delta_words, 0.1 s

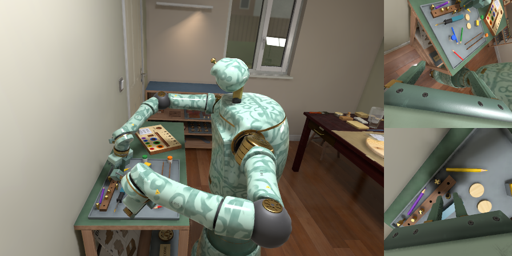R -307 669 912, -18 98 11, 51 0 86, 25. L -114 515 567, -8 80 60, 62 -43 66, 105. Base. Camera 735, 3 41 91, 100 -6 0

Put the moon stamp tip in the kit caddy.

R down 4 near 4 tipaway 0 L away 1 B500500500
